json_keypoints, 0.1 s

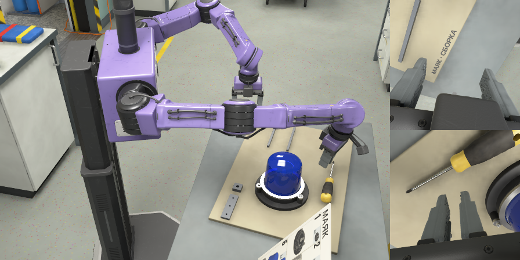R 651 -257 936, -12 12 -99, -74 -68 1, 18. L 440 4 979, 0 -1 -100, -98 17 0, 78. Base. Camera 167 -1238 1864, 5 79 -61, 100 -9 -3
{"right": {"points": [665.0, -272.1, 1053.9, 664.5, -244.6, 935.6, 636.6, -270.1, 935.8]}, "left": {"points": [440.5, 4.8, 1099.0, 392.3, 12.7, 979.0, 488.4, -4.4, 979.1]}, "base": [0.0, 0.0, 0.000]}

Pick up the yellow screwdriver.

{"right": {"points": [663.7, -276.5, 1053.6, 663.4, -248.4, 935.4, 635.5, -274.0, 935.4]}, "left": {"points": [440.2, 1.0, 1098.7, 392.0, 9.4, 978.7, 488.2, -7.7, 978.7]}, "base": [-0.1, 0.0, -0.003]}
